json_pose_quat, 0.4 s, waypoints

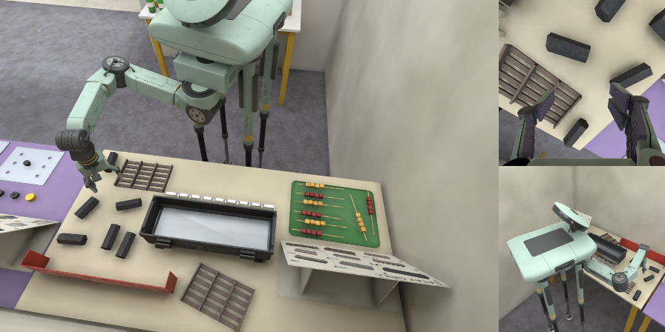R 609 -231 114, 1 -1 -100, 81 -59 1, 86. Base. Camera 864 457 985, -52 -21 -83, -40 92 2
{"arm": {"position": [0.609, -0.231, 0.114], "rotation": [0.005, 0.890, 0.455, 0.003], "gripper": 0.086}, "base": [0.000, 0.000, 0.000]}

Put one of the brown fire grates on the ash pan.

{"arm": {"position": [0.521, -0.199, 0.071], "rotation": [-0.001, 0.974, 0.225, 0.002], "gripper": 0.091}}
